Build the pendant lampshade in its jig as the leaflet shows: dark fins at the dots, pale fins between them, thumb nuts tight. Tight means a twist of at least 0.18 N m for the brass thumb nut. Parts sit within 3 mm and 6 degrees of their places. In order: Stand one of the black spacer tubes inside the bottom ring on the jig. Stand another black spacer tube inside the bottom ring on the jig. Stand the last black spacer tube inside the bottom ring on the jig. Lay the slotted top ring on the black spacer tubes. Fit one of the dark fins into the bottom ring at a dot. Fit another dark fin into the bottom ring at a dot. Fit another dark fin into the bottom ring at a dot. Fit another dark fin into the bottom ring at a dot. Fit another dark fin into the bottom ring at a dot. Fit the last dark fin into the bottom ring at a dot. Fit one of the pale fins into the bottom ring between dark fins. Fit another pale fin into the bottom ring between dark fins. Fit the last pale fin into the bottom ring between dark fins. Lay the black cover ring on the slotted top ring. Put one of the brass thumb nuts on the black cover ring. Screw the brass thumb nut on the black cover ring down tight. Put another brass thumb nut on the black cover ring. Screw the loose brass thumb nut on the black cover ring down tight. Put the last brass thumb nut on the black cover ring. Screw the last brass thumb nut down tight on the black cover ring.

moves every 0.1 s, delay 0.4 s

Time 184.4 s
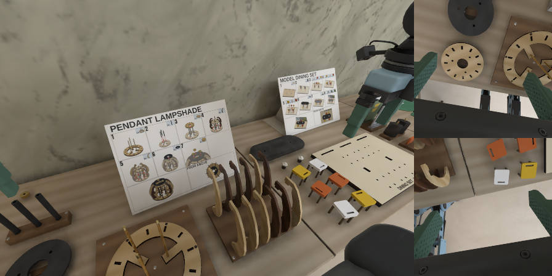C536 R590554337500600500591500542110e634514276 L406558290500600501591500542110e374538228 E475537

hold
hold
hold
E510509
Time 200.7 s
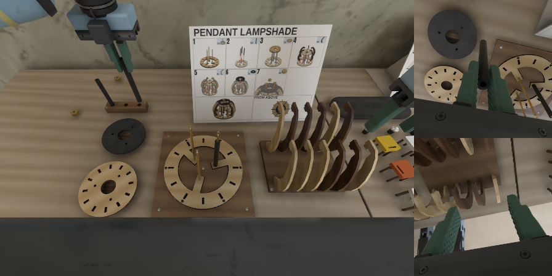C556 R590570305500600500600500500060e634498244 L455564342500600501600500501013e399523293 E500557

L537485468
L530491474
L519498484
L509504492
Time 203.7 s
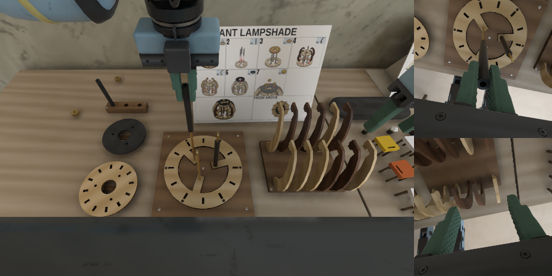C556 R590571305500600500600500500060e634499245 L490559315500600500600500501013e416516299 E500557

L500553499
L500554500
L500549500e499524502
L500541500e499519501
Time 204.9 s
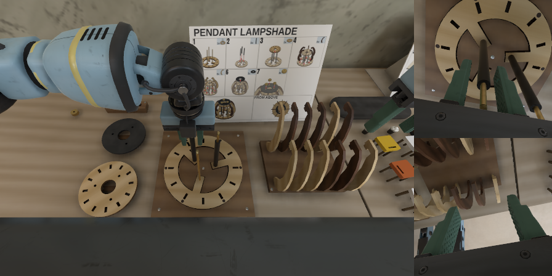C556 R590570305500600500600500500060e634499244 L490599315501600500600499501030e415537301 E500557

L500470500
L499460502500500500503
L490459507
L479465514
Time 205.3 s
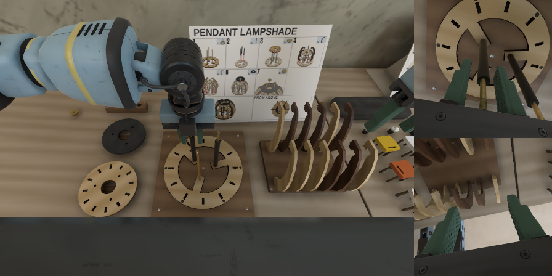C556 R590570305500600500600500500060e634499244 L490595315501600500600499501030e414535301 E500557

L466479524
L455491533500500501500
L450499536e471499487
L449503536
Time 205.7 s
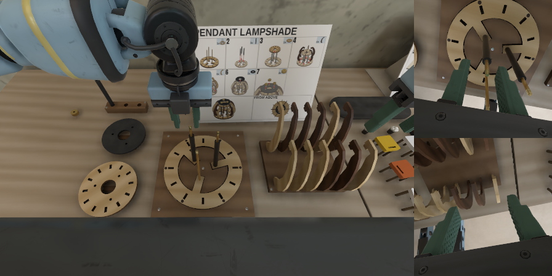C556 R590570305500600500600500500060e634499244 L486578318501600500600499501033e410527300 E500557

L449504536
L450506535
L450506535
L450507535
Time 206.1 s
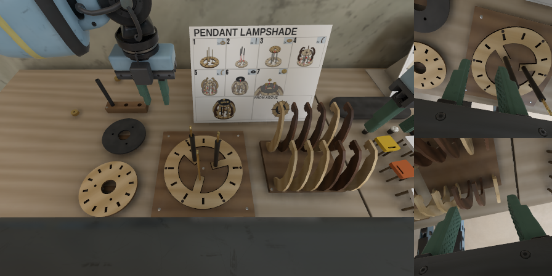C556 R590570305500600500600500500060e634499244 L464576333500600500600500501033e398527294 E500557

L450509535
L451511534
L454514533
L457516531
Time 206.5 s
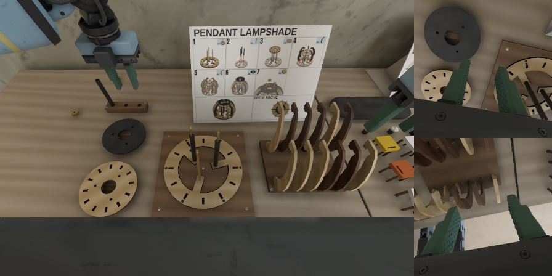C556 R590570305500600500600500500060e634499244 L442579348500600500600500501033e392530291 E500557

L463516526
L471513521
L481509515
L491505508
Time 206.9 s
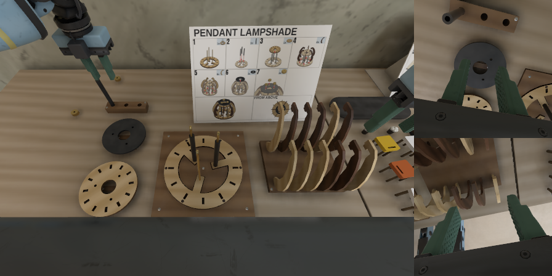C556 R590570305500600500600500500060e634499244 L421585363500600499600500502033e393534292 E500557

L497502504
hold
hold
L500500500
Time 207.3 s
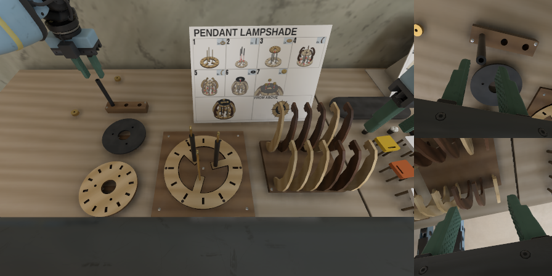C556 R590570305500600500600500500060e634499244 L412589369500600500600500501033e397536294 E500557

L500501500
L500507500
L500514500
L500521500
L501523500
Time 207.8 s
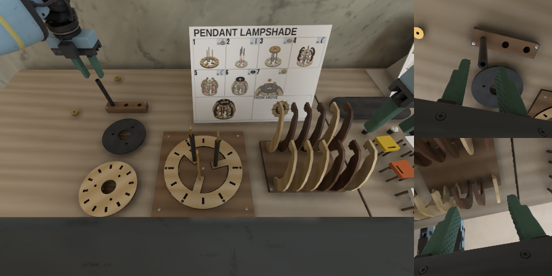C556 R590570305500600500600500500060e634499244 L411589370500600500600500501033e397536294 E500557

L501518500
L500511500500500500467
L499505500
hold
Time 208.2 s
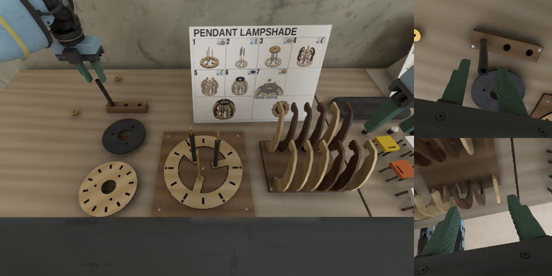C556 R590570305500600500600500500060e634499244 L411596370500600500600500501033e397540294 E500557

hold
hold
hold
L500499500
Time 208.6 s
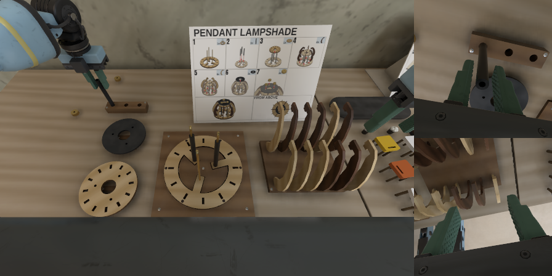C556 R590570305500600500600500500060e634499244 L411600370500600500600500501014e397541294 E500557

L500491500
L501480500
L501469500
L504462497
L515458487e490476493
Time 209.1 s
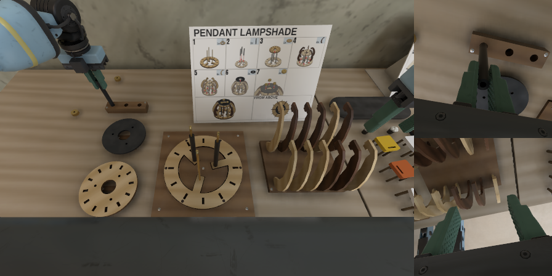C556 R590570305500600500600500500060e634499244 L411599370500600500600500501013e397541294 E500557

L528459476
L538467466
L545477459
L548481457
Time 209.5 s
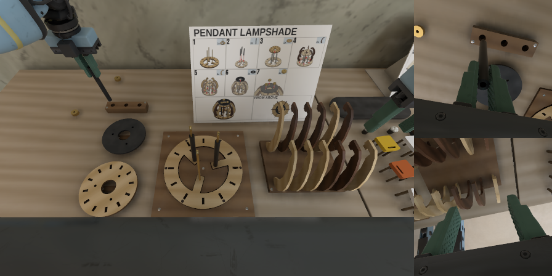C556 R590570305500600500600500500060e634499244 L415583367500600500600500501013e395533293 E500557

L549482457
L549482456
L549482456e506488502
L549481457e513485506
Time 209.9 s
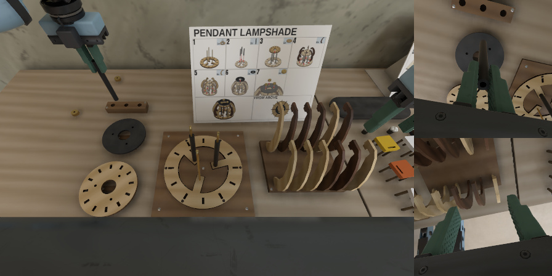C556 R590570305500600500600500500060e634499244 L433571351499600501600501501013e389527288 E500557

L550481456e517485508
L550481456e521486508
L549481457e525484510
L548482457e529482510
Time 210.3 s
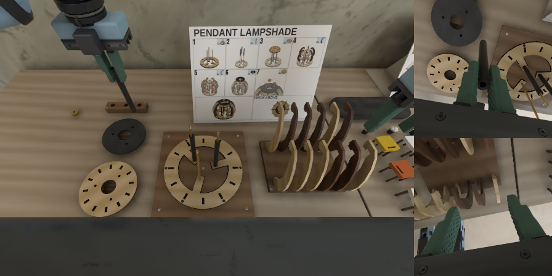C556 R590570305500600500600500500060e634499244 L454563331499600501600501501013e392522289 E500557

L548482458e532480509
L542487464
L534493470
L521499481
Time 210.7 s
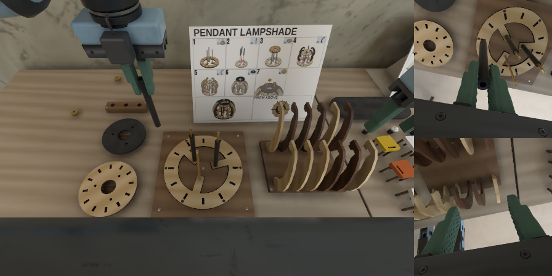C556 R590570305500600500600500500060e634499244 L476555312499600500600501501013e403514293 E500557

L510504491
L504505497
hold
L500500500
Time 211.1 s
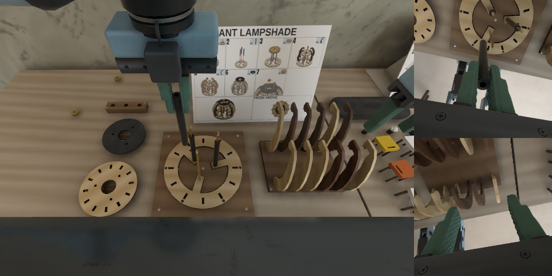C556 R590571305500600500600500500060e634499245 L490552300499600500600501501013e415509296 E500557

hold
hold
L502501500
L504502500
L505502500
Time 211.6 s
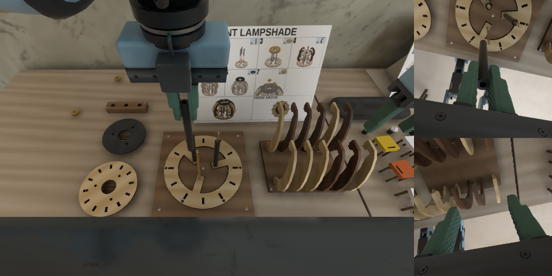C556 R590571305500600500600500500060e634499245 L492553299500600500600500501013e416509297 E500557

L505501500500500499500
L505502500
L504502500
L502503500
L501505500
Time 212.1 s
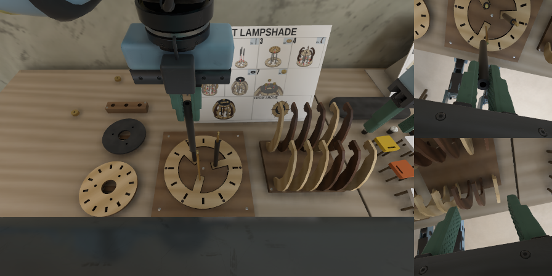C556 R590571305500600500600500500060e634499244 L493554299500600500600500501013e417510297 E500557

L500506500
L500506500
L500505500
L500505500
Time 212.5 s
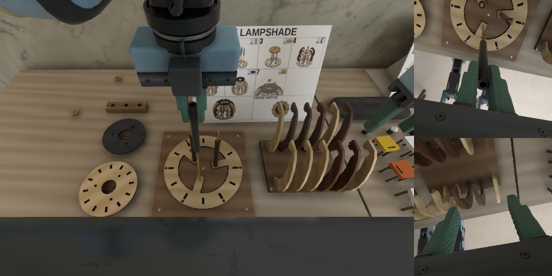C556 R590571305500600500600500500060e634499245 L495555299501600500600499501013e418511298 E500557

L500506500
L500505499
L500500500
hold
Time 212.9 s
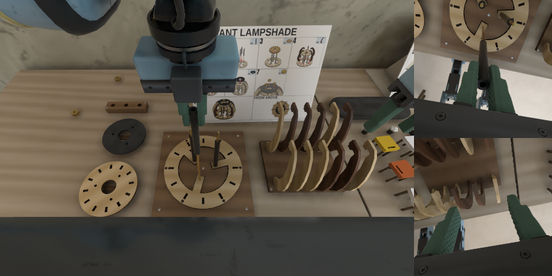C556 R590571305500600500600500500060e634499245 L495557299501600500600499501013e418512298 E500557

hold
hold
hold
hold
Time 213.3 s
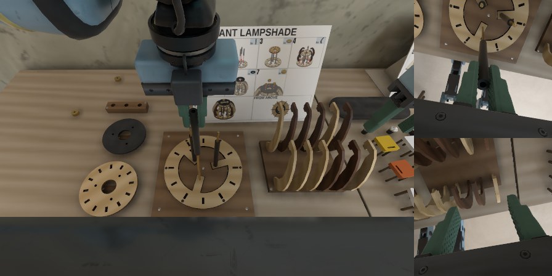C556 R590571305500600500600500500060e634499245 L495558299501600500600499501013e418512298 E500557

hold
L500500499
L499501499
L499501499
L499500499
L500500500
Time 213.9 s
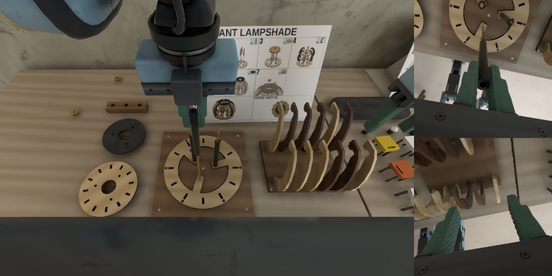C556 R590571305500600500600500500060e634499244 L495558299501600500600499501013e418512298 E500557

L501500501
hold
L501500501
L501502501
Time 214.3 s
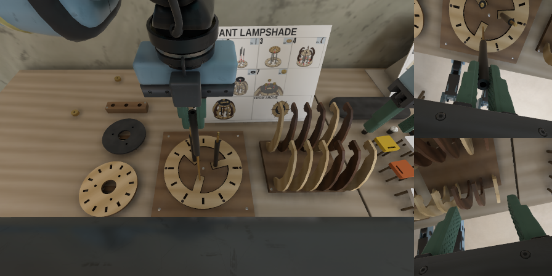C556 R590571305500600500600500500060e634499244 L494558298501600500600499501013e418512298 E500557

L500503500
hold
hold
hold
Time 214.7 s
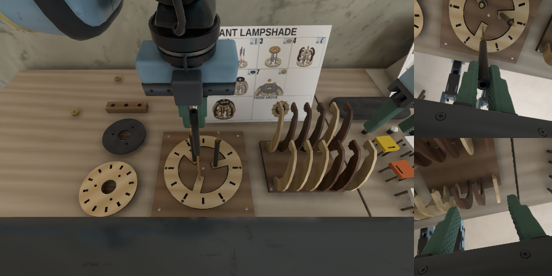C556 R590571305500600500600500500060e634499245 L495558299500600500600500501013e418513299 E500557

L500509499
L500521499
L500535500
L500546501
L500554500e499525505
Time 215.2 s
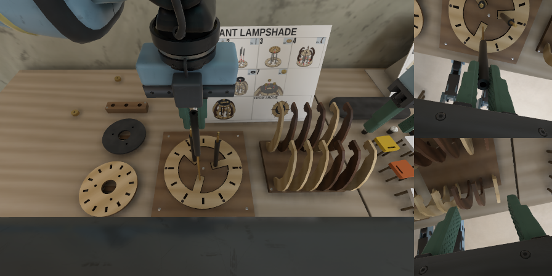C556 R590571305500600500600500500060e634499245 L495559299501600500600499501013e418514299 E500557

L500555500e500525504
L500549499e501528504
L500542499e501525503
L500527500
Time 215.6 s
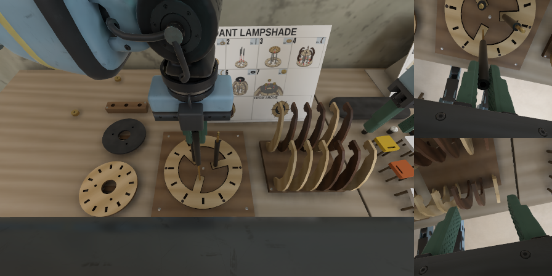C556 R590571305500600500600500500060e634498245 L495576299500600500600500501013e418523301 E500557

L500515500500500500517
L500508500
L500502500
hold
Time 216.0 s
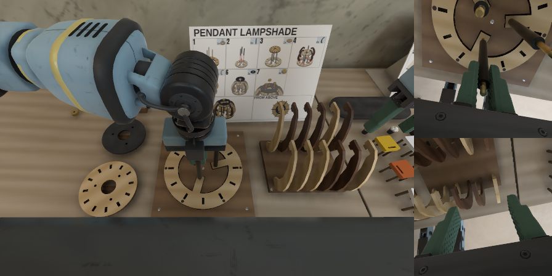C556 R590570305500600500600500500060e634498244 L495596299501600500600499501013e418533302 E500557

L500498500
L500490500
L500481500
L500468501
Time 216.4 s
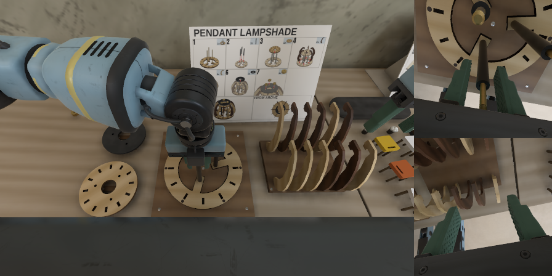C556 R590570305500600500600500500060e634499244 L495600299500600499600500501030e418535302 E500557

L497458501500500500540
L485458500500500500540
L470467498500501500540
L453486497500502501531e454490482
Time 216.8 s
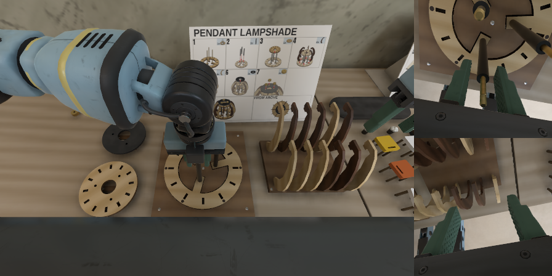C556 R590570305500600500600500500060e634499244 L495594299500600500600500501030e418530302 E500557

L442505496500502501500
L441521496500502500500
L445532496500502500500
L449537496500502501500
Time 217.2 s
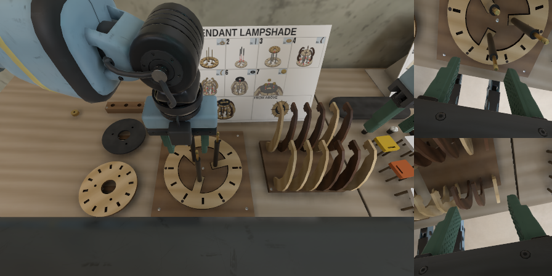C556 R590571305500600500600500500060e634499244 L486577298501600500600499500071e405523297 E500557

L450539497500502501500
L450539497500502500500e461519459
L450538496500502500500e464514456
L449536496e468512454
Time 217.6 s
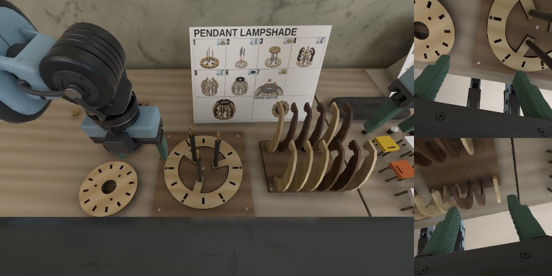C556 R590571305500600500600500500060e635499244 L460588296501600500600499497081e382532283 E500557

L450532496500501501500e474509456
L456526497
L464520498500501500500
L475514499
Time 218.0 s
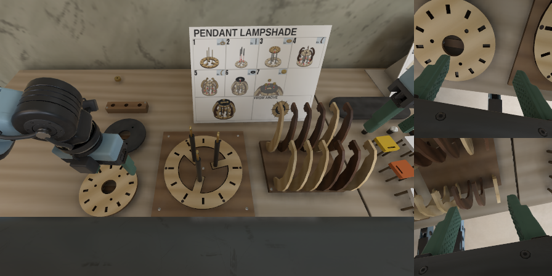C556 R590571305500600500600500500060e635499244 L438605295501600500600499494081e366540263 E500557

L486508499
L495503500
L499500500
hold
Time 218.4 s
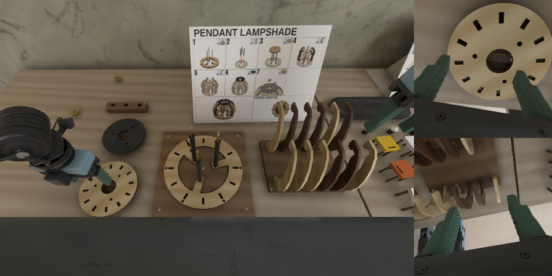C556 R590570305500600500600500500060e634499244 L420616293501600500600499493081e359542249 E500557

hold
L500506500
L500512500
L500516501
L501516501
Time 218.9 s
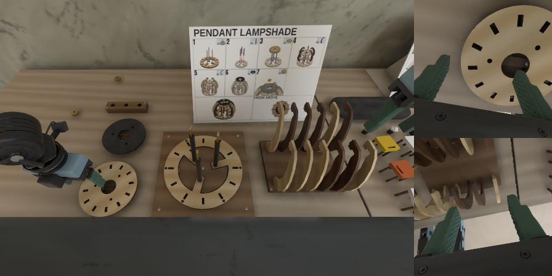C556 R590570305500600500600500500060e634499244 L418617293500600500600500493081e359542248 E500557

L500513500
L500509500500500500460
L500504500500500500460
L500501500500500500460
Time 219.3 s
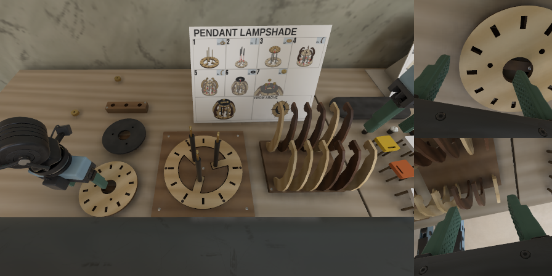C556 R590570305500600500600500500060e634499244 L418623294500600500600500493081e360544250 E500557

L500500500500500500460
L500498500500500500490
L501491500500501500490
L504482502500501500490
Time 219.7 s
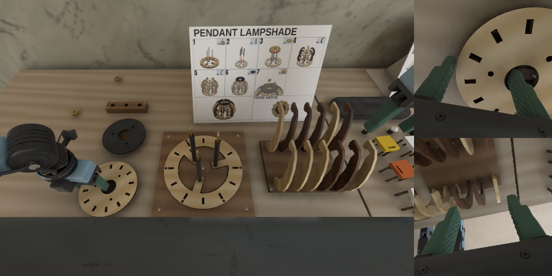C556 R590570305500600500600500500060e634499244 L418626294500600500600500493061e360544250 E500557

L514472505500504500500
L525463508500507500500e509490521
L533455511500509500500e514486530
L538452513500511500500e517482535
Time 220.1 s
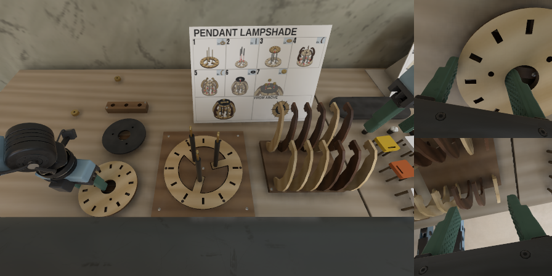C556 R590570305500600500600500500060e634499244 L418623294500600500600500492060e360543250 E500557

L542454514500513500500e523481540
L545456515500514500500e530481543
L548459515500516499500e535481542
L549462516500517499500e540480540
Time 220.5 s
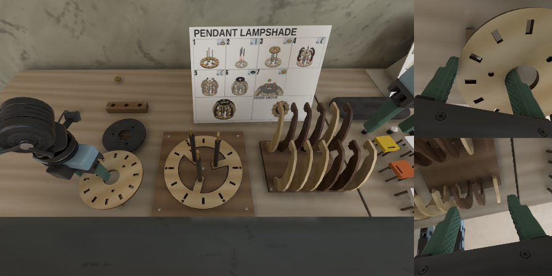C556 R590571305500600500600500500060e634499245 L430606298500600500598500481060e365538262 E500557

L551464517500518500500e543480538
L552468517500518500500e545481534
L554479517500516499500e549488531
L554492517500513499500e552494528
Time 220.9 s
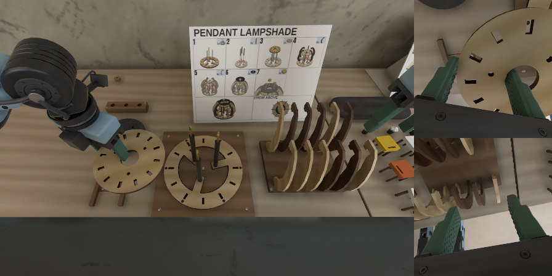C556 R590570305500600500600500500060e634498244 L450587304500600500591500459060e380529281 E500557

L548504515500510499500e546500522
L538511512500506499500
L524511508500503500500
L513507505501502500500
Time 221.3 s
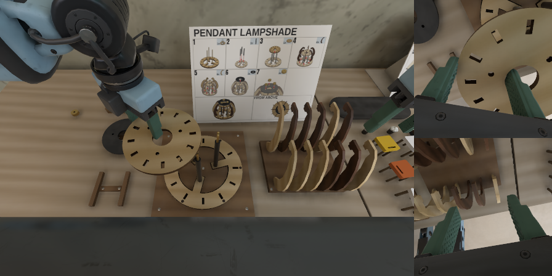C556 R590570305500600500600500500060e634498245 L473575312500600500578500437060e402523295 E500557

L505503502
hold
hold
L500500500
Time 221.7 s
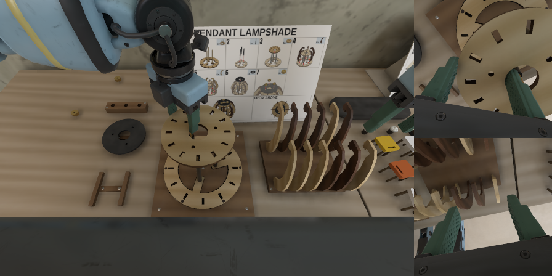C556 R590571305500600500600500500060e634499244 L488579316499600500572500430060e413525300 E500557

hold
L500501500
L499502500
L498503500
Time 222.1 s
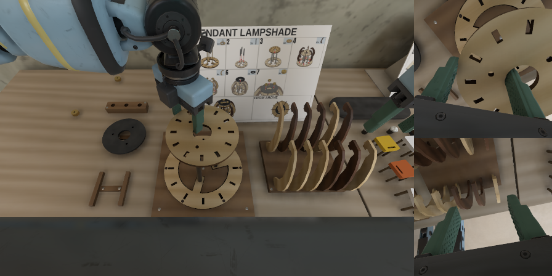C556 R590571305500600500600500500060e634499245 L489579317500600500571501430060e414525300 E500557

L499503500
L500504499
L500505499
L500505500
L500505500
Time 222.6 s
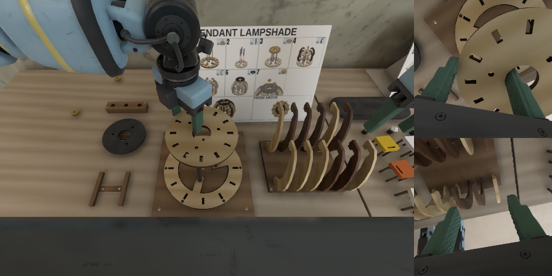C556 R590571305500600500600500500060e634499245 L488580317500600500571501430060e413526300 E500557

L500505500
L500506500
L500506500
L500504500
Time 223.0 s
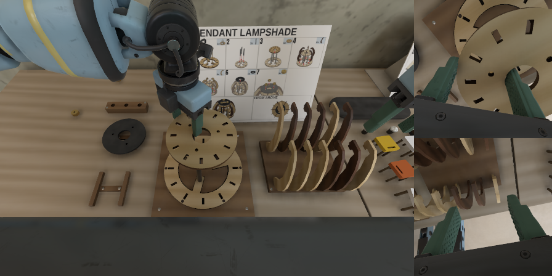C556 R590571305500600500600500500060e634499245 L488583317500600500571501430060e413527300 E500557

L500502500500499500500
hold
hold
hold
